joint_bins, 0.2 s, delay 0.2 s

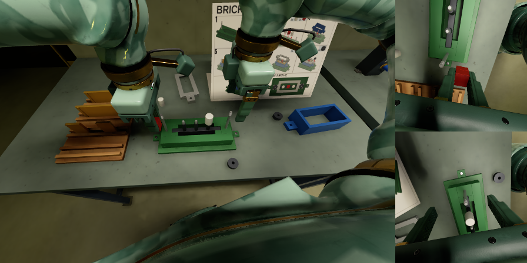R joints 117 54 -82 133 -113 122 -35, 375 -199 152, 0 0 -100, -96 27 0, 91. L joints 122 15 -91 112 142 -106 19, 392 7 141, 0 0 -100, -94 35 1, 22. Torso joints 229. Base. Camera 180 -24 398, 50 -18 -85, -35 -94 0

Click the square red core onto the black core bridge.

132 170 119 132 115 136 81 255 123 104 125 104 121 132 130 0 128 128 128 128
